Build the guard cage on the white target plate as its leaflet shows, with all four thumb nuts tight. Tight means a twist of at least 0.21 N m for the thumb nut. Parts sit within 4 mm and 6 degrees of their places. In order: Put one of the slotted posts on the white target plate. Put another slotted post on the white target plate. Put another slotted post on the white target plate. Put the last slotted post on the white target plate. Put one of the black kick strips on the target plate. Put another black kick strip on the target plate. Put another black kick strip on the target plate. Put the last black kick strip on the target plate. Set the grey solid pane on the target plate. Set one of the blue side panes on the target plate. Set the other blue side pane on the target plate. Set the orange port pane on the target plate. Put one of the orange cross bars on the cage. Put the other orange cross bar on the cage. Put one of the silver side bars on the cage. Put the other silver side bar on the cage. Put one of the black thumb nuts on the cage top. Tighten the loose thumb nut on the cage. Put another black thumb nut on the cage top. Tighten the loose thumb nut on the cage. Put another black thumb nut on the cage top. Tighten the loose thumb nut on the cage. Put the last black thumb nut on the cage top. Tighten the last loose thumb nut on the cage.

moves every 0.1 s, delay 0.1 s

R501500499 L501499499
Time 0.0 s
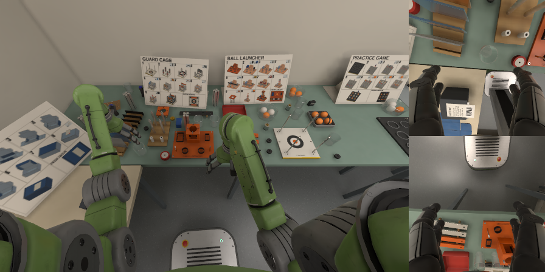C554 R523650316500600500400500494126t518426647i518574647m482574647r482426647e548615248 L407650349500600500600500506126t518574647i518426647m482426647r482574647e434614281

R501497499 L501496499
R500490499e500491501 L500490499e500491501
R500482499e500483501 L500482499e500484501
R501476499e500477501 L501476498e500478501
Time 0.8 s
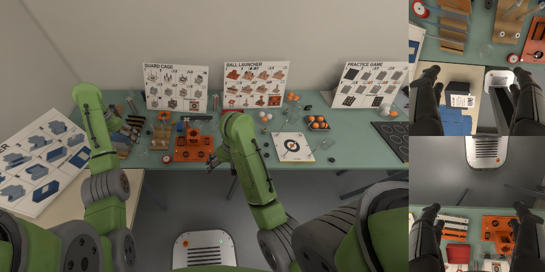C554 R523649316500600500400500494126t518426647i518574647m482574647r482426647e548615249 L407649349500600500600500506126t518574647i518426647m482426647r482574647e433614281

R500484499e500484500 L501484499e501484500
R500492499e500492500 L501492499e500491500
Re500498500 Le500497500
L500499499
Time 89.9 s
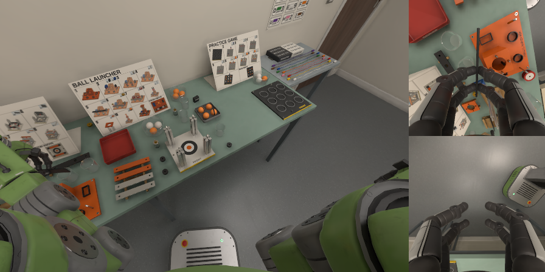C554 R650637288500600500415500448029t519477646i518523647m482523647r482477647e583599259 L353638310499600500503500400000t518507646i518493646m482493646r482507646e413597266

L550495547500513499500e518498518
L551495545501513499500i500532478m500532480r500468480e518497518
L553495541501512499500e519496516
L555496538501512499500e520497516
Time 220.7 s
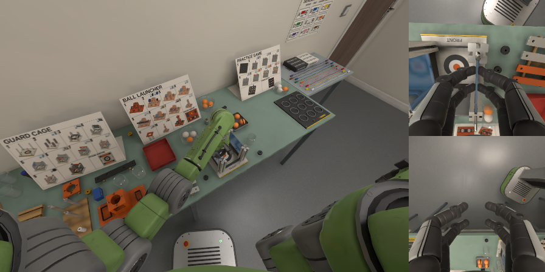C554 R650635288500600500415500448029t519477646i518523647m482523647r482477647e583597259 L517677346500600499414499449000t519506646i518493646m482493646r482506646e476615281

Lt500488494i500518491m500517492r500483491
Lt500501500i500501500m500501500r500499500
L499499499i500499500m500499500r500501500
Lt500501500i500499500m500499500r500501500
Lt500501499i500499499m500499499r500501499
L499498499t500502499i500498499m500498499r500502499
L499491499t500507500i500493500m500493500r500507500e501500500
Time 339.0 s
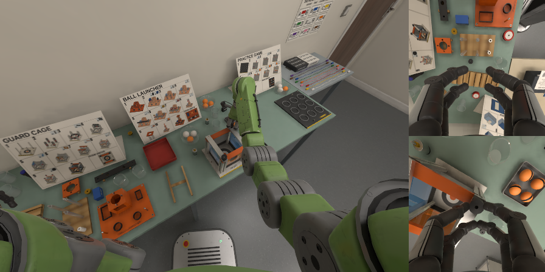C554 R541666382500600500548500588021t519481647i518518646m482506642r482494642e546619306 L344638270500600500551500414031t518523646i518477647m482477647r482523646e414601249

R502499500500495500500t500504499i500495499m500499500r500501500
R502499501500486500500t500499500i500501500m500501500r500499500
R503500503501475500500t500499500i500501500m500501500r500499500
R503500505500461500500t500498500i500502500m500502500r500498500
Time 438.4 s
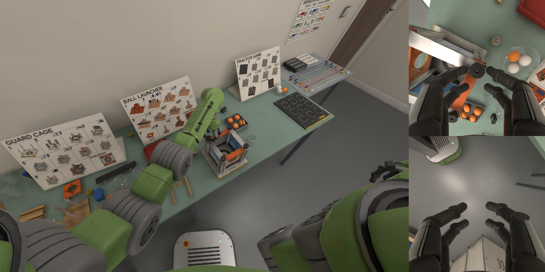C554 R651635289500600500531500595032t518476646i518524647m482524647r482476647e584599259 L508670370500600499413500549031t518524647i518476647m482478646r482522647e477604299

L490498500501443500500m500499500
L490499497500444500500
L491500495500444500500
L491500494500444500500
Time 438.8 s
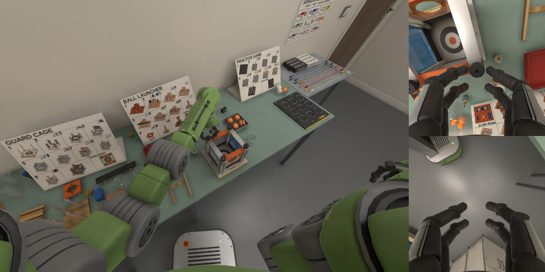C554 R651635289500600500531500595032t518476646i518524647m482524647r482476647e584598259 L504669370500600500406500467031t518524647i518476647m482477646r482524647e475602299

L492499493500444500500e496501495
L493499492500443500500e496505494
Re501501501 L495500491500443500500e497501494
L497499491500444500500e498503494
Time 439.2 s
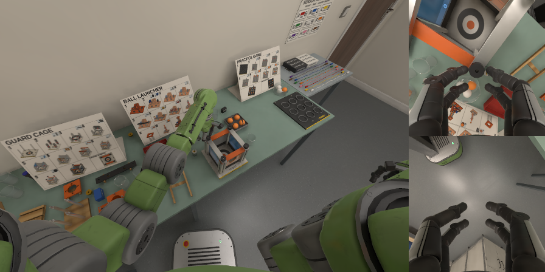C554 R651635289500600500531500595032t518476646i518524647m482524647r482476647e584598259 L502669368500600500453500411031t518524647i518476647m482477646r482524646e473602296

Re501502501 L499499490500444500500e499503493
L501500489500444500500
L503499491500444500500e501501495
L504500492500447500500e502503496
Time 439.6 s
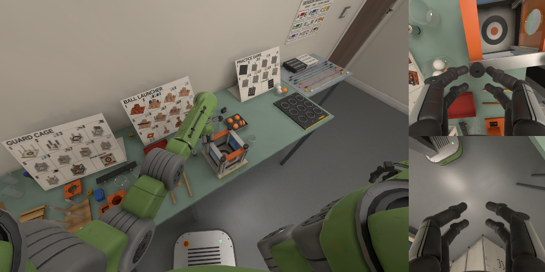C554 R651636289500600500531500595032t518476646i518524647m482524647r482476647e584600260 L502670364500600500545500411031t518524647i518476647m482477646r482524646e472604293

L502499495500467500500
L500499498500489500500
hold
hold
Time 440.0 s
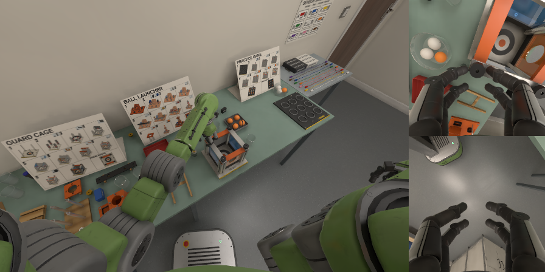C554 R651636289500600500531500595032t518476646i518524647m482524647r482476647e584600260 L503670363500600500576500436031t518524647i518476647m482477646r482524646e472604291

L499499498t500496500i500503500m500502500r500497500
L499499498500501500500t500491500i500509500m500508500r500492500
L499499498500503500500t500488500i500512500m500511500r500488500
L499499499500505500500t500498499i500502499m500502500r500498500
L498500500500508500500t500490495i500515493m500510495r500490495
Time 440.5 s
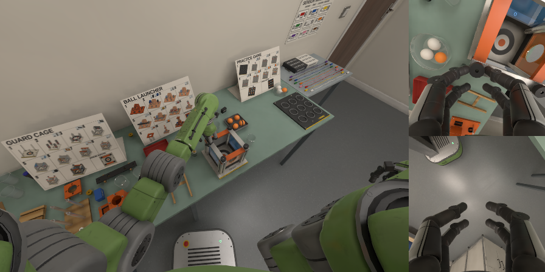C554 R651636289500600500531500595032t518476646i518524647m482524647r482476647e584600260 L503670362500600500575500434023t518519648i518480648m482483646r482517647e472604291

L497500501500512500500t500482490i500528485m500520489r500480488
L496499502500523500500t500476488i500535481m500527485r500473484
L496498503500533499500t500476488m500519489r500480489
L496498505500542499500t500474488i500535482m500519490r500481490
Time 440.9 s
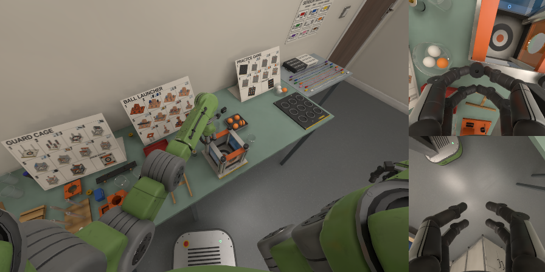C554 R651636289500600500531500595032t518476646i518524647m482524647r482476647e584600260 L502670363500600499559500419020t519518646i518482646m482494641r482505640e472605292

L497498506501549500500
L498498507501552500500
L500498507500553499500
L502498507500552499500
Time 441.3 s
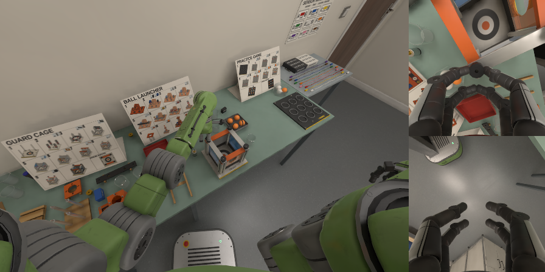C554 R651636289500600500531500595032t518476646i518524647m482524647r482476647e584600260 L501670366500600500493500400020t519517646i518481646m482495641r482505641e472606294

L504498506500552500500e504503509
L505498505500553500500
L506498504500552499500
L507498502501552499500
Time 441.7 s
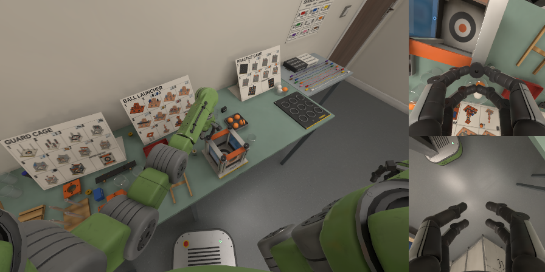C554 R651634289500600500531500595032t518476646i518524647m482524647r482476647e584598259 L503669369499600499424499435020t519517646i518481646m482495641r482505641e474605298

L508498501501553499500
L508498499500553500500
L508498497500552500500
L508498496500552500500
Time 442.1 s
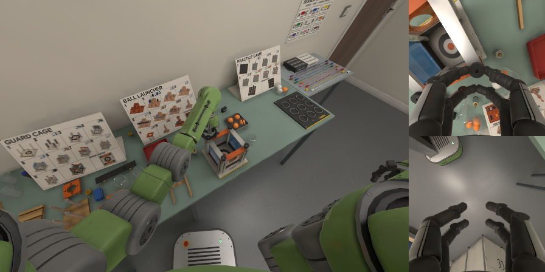C554 R651634289500600500531500595032t518476646i518524647m482524647r482476647e584598259 L506669370500600500400500508020t519517646i518482646m482495641r482505641e476606299

L507498494500552500500
L506498492500552499500
L504498491500551499500
L502498492500543500500
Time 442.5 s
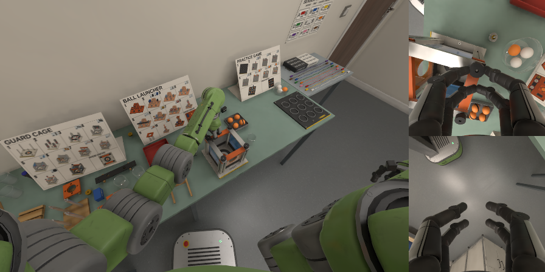C554 R651634289500600500531500595032t518476646i518524647m482524647r482476647e584598259 L509669369500600500435500576019t519517646i518482646m482495641r482505641e477609298

L501498493500534500500
L500499493500529500500
L499499493500528500500
L499498493500529500500
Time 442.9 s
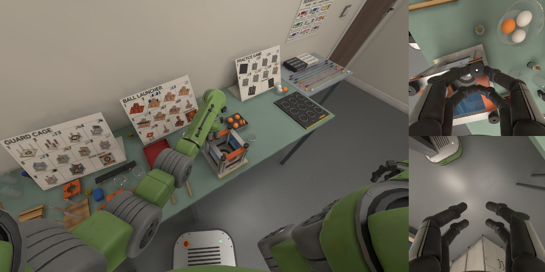C554 R651634289500600500531500595032t518476646i518524647m482524647r482476647e584598259 L510669366500600500486500599019t519517646i518482646m482495641r482505641e477611296

L498498494500529500500
L498498494500529500500
L497499494500527501500i501535482
L498499496500517501500i501535482
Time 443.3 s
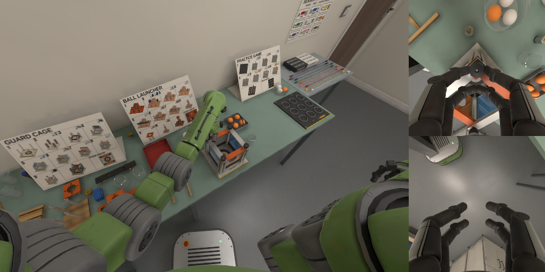C554 R651634289500600500531500595032t518476646i518524647m482524647r482476647e584598259 L510669364500600500529499596019t520517646i518482646m482495641r482505641e477614294

Li501535482
Li502535482
Li502535482
L498498498500501500500t498475488i502535482
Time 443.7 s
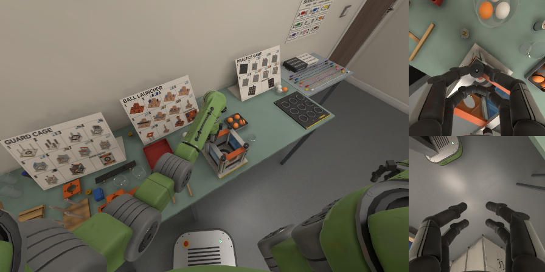C554 R651634289500600500531500595032t518476646i518524647m482524647r482476647e584598259 L510669364500600500542500591019t520517646i518482646m482495641r482505641e477614294

Li502535482
Li502535482
Li502535482
Li502535482
Li503535482
Li503535482
Lt499480492i502527488m500514493r500486493
L499498498t500493498i501510497m500505498r500495498
Lt500501500i500499500m500499500r500501500
L499498498t500501500i500499500
Lt499501500i500498500m500499500r500501500
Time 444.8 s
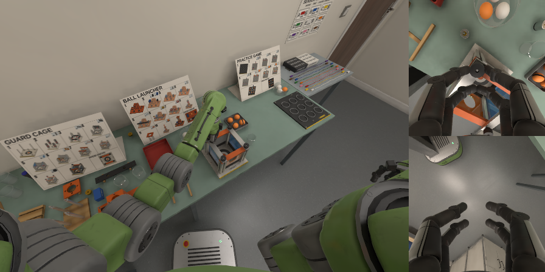C554 R651634289500600500531500595032t518476646i518524647m482524647r482476647e584598259 L510669364500600500543500590023t520520647i518481647m482493642r482506642e477614294

Lt500501500i500498500m500498500r500502500
L499497499t499505499i500495500m500492501r500508501
L499490499t499505499m500488503r500512503
L498482498i500498500m500488504r500513504
L489477495t499500500i500499500m500491503r500510503
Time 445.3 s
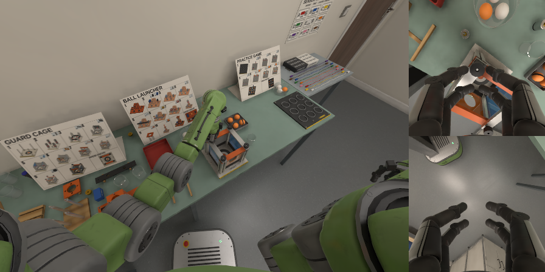C554 R651634289500600500531500595032t518476646i518524647m482524647r482476647e584598260 L510667364500600500543500590032t519524647i518476647m482486643r482513643e477614294

Re501499501 L477476490m500494502r500506502e489503495
L460478484t500499500
L445481478r500502501
L437482475
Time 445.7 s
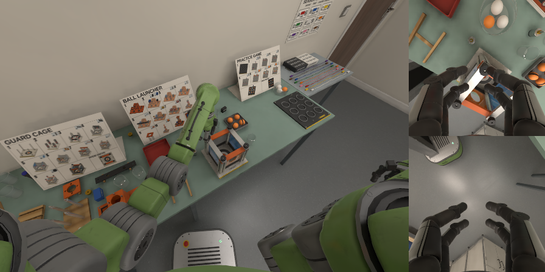C554 R650634289500600500531500595032t518476646i518524647m482524647r482476647e583598259 L500657360500600501543499590033t518524647i518475647m482477646r482523646e471615290

L435483475m500499500
L437483475
L442484477
L456488482
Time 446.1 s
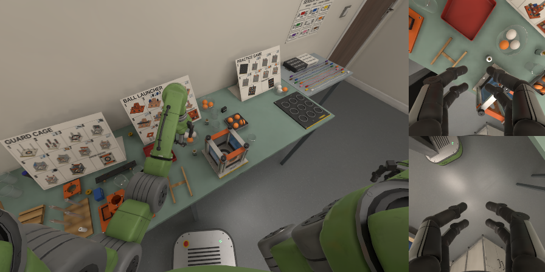C554 R651634289500600500531500595032t518476646i518524647m482524647r482476647e584598260 L474649350500600502543498590033t519524646i518475647m482476647r482524647e459616279

L471493488
L485497494
L494499498
hold
